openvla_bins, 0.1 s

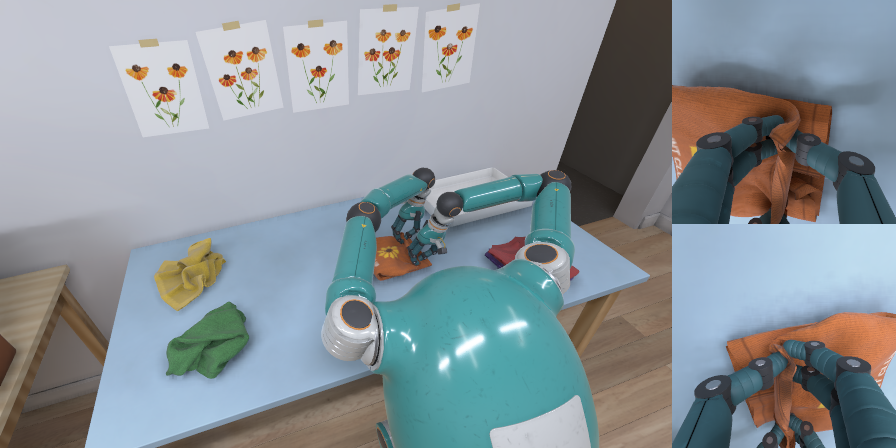R 267 115 1156, -24 73 64, -93 1 -36, 0, tips 0 -5 142, 12 7 144, -12 4 143. L 236 50 1247, -18 83 54, 94 -2 34, 0, tips 0 7 142, 12 -8 145, -12 -9 145. Base. Camera 843, -6 -80 -60

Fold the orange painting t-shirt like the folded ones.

129 128 128 128 130 126 0 128 128 128 128 128 128 128 128 128 129 127 129 128 128 128 0 128 128 128 128 128 128 128 128 128 128 128 128
